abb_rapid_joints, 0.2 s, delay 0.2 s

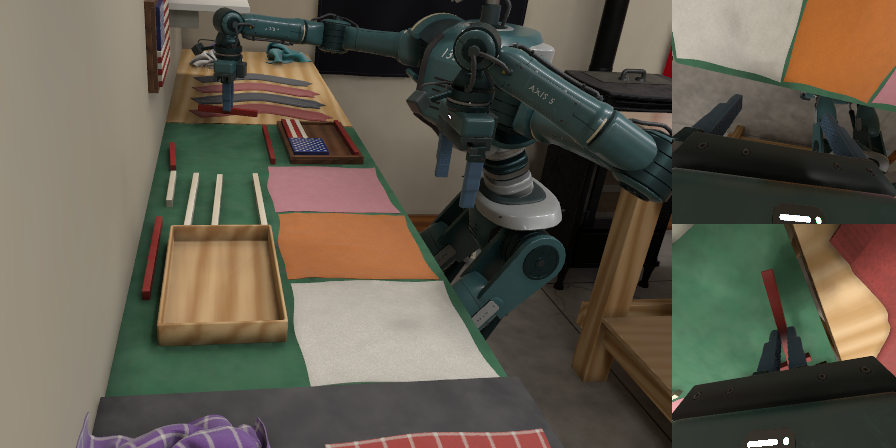R joints 85 49 -77 72 -96 98 -143, 549 -357 69, 0 0 -100, -25 -97 0, 11. L joints 101 108 -69 132 110 -115 28, 219 420 172, 0 0 -100, 0 -100 0, 110. Torso joints 318. Base. Camera 582 1309 535, -18 -88 -43, -98 17 8
T_ROB_R: MoveAbsJ [85.2,49.3,-77.5,72.3,-95.7,97.6,-143.0], vmax, fine, tool0;
T_ROB_R: g_MoveTo 10.7;
T_ROB_L: MoveAbsJ [101.0,107.9,-68.8,131.9,109.9,-115.1,27.9], vmax, fine, tool0;
T_ROB_L: g_MoveTo 110.0;
Set_torso [318.2];
Set_base [0.0,0.0,0.0];

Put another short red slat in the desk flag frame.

T_ROB_R: MoveAbsJ [86.2,55.5,-79.5,84.4,-92.5,97.5,-122.4], vmax, fine, tool0;
T_ROB_R: g_MoveTo 8.7;
T_ROB_L: MoveAbsJ [101.1,107.6,-68.5,131.7,110.2,-115.5,28.0], vmax, fine, tool0;
Set_torso [316.0];
